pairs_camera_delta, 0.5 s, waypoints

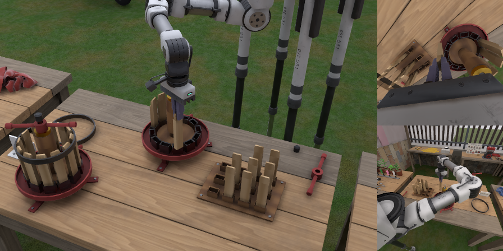R -33 -34 1293, 1 79 62, -65 -46 60, 8. Base. Camera 1016, -1 -78 -62

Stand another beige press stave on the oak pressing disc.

position x=-79 y=-65 z=+66 rotation rx=-0.1 ry=-36.8 rz=-29.2 grip=-8 | base forward=+0 left=+0 turn_left=+0.0
